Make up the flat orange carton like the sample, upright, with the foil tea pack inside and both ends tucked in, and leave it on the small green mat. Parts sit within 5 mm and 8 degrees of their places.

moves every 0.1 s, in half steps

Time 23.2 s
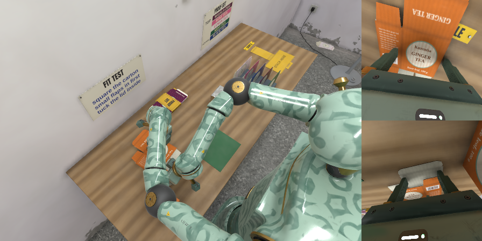C557 R489708326467592522444500417072e547626365 L477706352494599489555513582110e485656286

R500500500500500500500 L500500500
hold
hold
hold
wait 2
R500504500 L496498499498500502500
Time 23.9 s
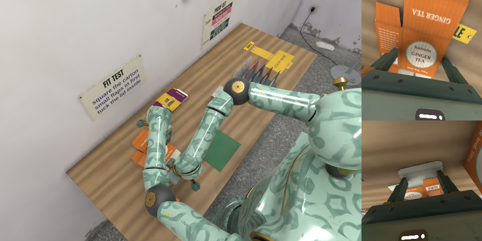C557 R489708326467592522444500417072e547626365 L477706352494599489555513582110e485656286

R500510500 L491498496499500504500
L490498494499500504500
L492498492
L495494495
L497490497
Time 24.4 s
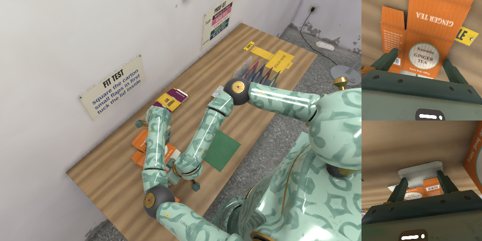C557 R489708326467592523445500417072e547626365 L475705351492599488555514582110e484655285

L497484497
L497482495
L494478493
L492474490497500497500
L489472486494500493500
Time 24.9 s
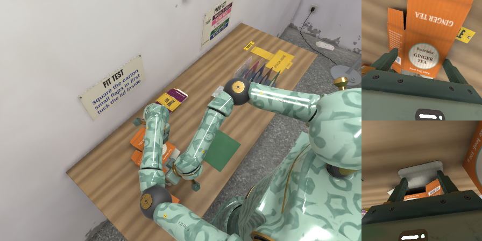C557 R489708326466592522445500417072e547626365 L474700349493599488555514582110e482653284

L486474483492498490500
L486476481495498485500
L485482479500498482500
L482486475502498481500
L482490475502498483500
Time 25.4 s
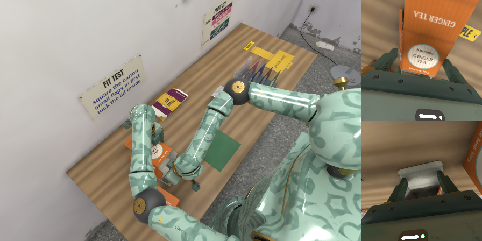C557 R489708326467592522445500417072e547626365 L470695344508599486556507583110e478649281

L488494484502500489500
hold
hold
hold
L494502493502496500500
L491504486503494497500
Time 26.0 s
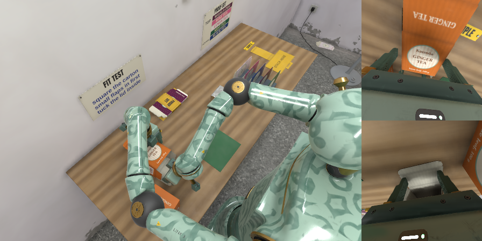C557 R489708326467592522445500417072e547626365 L469694342512598487556505583110e477649278

L488506480505496497500
L488510482
L491532488502500498500
L494554493
L497556497500500500500
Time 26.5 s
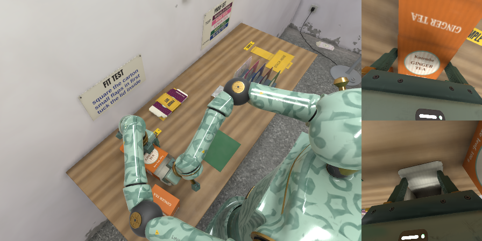C557 R489708326467592522445500417072e547626365 L467701339515598491554500584110e477654274

L500542498500500502496
R502510502 L500522502
L500512502498500500496
hold
L500500500498500500496
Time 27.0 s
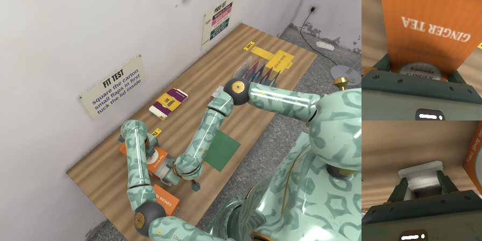C557 R489708326466591522445500416072e547626365 L467707339515599491554500584103e478657274

hold
hold
hold
R504496501
R506480501
R511454502
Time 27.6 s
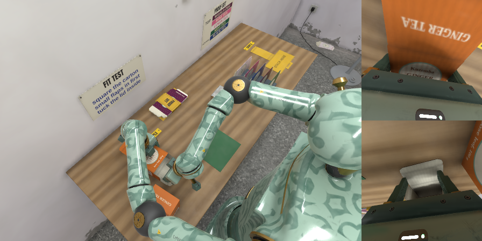C557 R489705326467592522445500417072e547625366 L467706339515598491554500584103e478657274

R519436504
R527436512497504503500 L502490500
R534440523491508504500 L502478500
R539448530476522511500 L502462500
R542458534459534517500 L504450499
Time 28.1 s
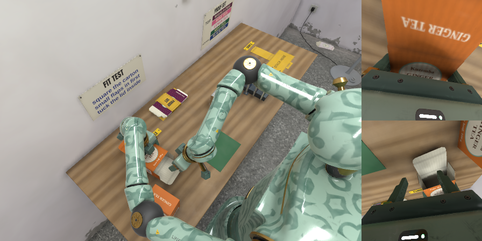C557 R497690330464592517438490422072e554615378 L467702339514599491554500584103e477655274

R543462536449542519500e589538608 L505446497500494500500
R541462536445544518500 L509446496500482500500
R537460537441544513500 L513448495502464500500
R535456537441544509508 L517448494504446499500
R535452537438544505500 L521448491505436497500
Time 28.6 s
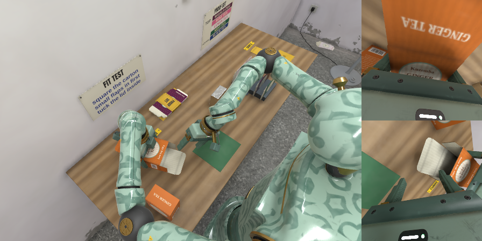C557 R508678341451586484418448474080e581626402 L470686338516599498525498597103e471647269

R532450536437540503508 L525452491505432495500
R528448537436538498500 L528454490505432493500e481482461
R526446535435536494508 L530456489504432489500
R522442536434534490500 L532456487503434487500
R516438535432534488508 L533456485503432485500
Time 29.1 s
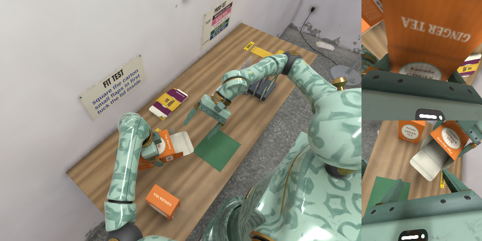C557 R515663351444570455417455534104e607635410 L478674335520597514462495592103e466641258

R498440529431530484500 L535460484503434485500
R478446521432526480506 L535464484502436483500
R454464504436522479500 L528472488501450484500
R438484487447516481500 L519480492499466488500
R445498483467510489500 L509490496501482494500
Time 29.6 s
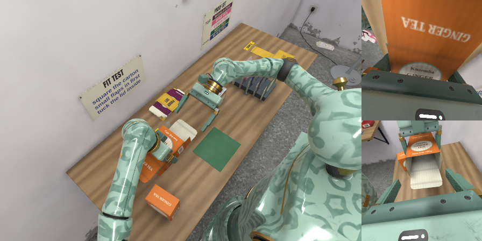C557 R506653352443549434423498564110e607643408 L485667332523594525425501566103e464636249

R462502486485504497500 L503496497
R482502494
R495500497500500500500
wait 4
R502498500
hold
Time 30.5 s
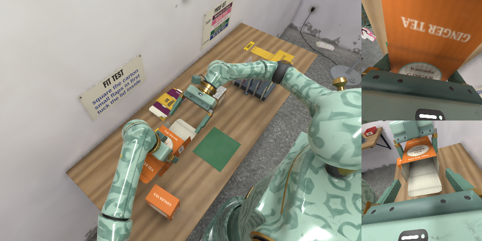C557 R502654351443547433424500565110e602645407 L485667332523594525424501565103e463636248

hold
hold
R495516489498500498500
R487530476
R473528463
R468518458
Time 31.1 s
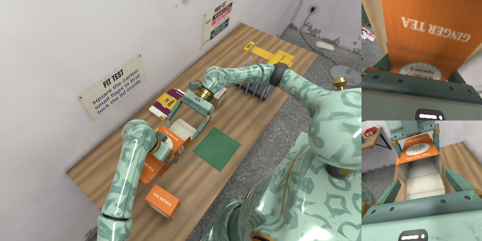C557 R499658347443547432424502565110e598647405 L485667332523594525424501565103e463636249

R479508470
R494502489500500500460
R500500500500500500460
R502500500500500500460
R502500498500500500481
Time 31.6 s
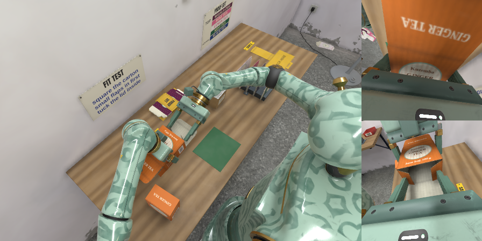C557 R496660343443547432424502565069e595648404 L485667332523594525424501565103e463636248

hold
hold
R497500497
R486506485
R478512472
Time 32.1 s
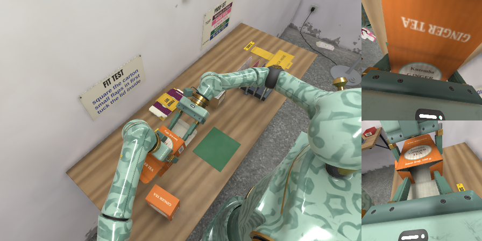C557 R496660343444547432424502565058e593648403 L485667331523594525424501565103e463636248

R477512470
R482508475
R491504486
R502500500
R522490526
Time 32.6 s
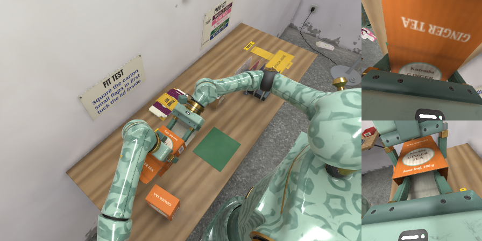C557 R491662337444547432424502564058e589649401 L485667331523594525424501565103e463636249

R538480545
R533480538502498502500
R519486522506494507500
R516488517520484518500
R519486522535474529489
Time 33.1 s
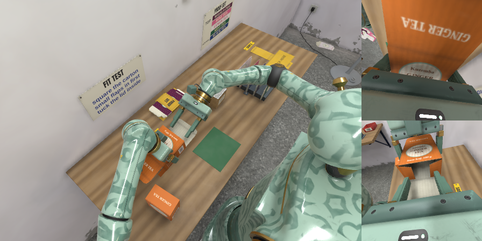C557 R498658346444548432420492560058e597647405 L485667331523594525424501565103e463636248

R524484525543466540500
R525488529549462545486
R525494529551458544500
R527500529551456544489
R526508527551456544500
